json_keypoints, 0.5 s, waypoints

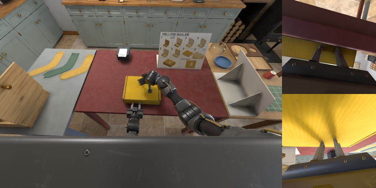R 628 -10 81, 52 28 -80, -48 88 0, 30. L 447 38 20, 91 -4 -40, 5 100 0, 41. Base. Head 0 60. Camera 113 0 755, 50 0 -87, 0 -100 0
{"right": {"points": [565.6, -43.6, 177.6, 640.4, -31.8, 81.3, 616.4, 12.2, 81.0]}, "left": {"points": [337.1, 43.1, 68.3, 448.3, 68.1, 20.1, 445.3, 7.5, 19.8]}, "base": [0.0, 0.0, 0.000], "head": [0.000, 1.048]}

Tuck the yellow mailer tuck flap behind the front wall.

{"right": {"points": [566.0, -43.6, 168.5, 638.8, -32.8, 70.4, 614.5, 11.3, 70.1]}, "left": {"points": [347.2, 42.5, 67.4, 458.5, 67.9, 19.5, 455.7, 7.4, 19.3]}, "base": [0.2, 0.0, 0.000], "head": [0.002, 1.048]}
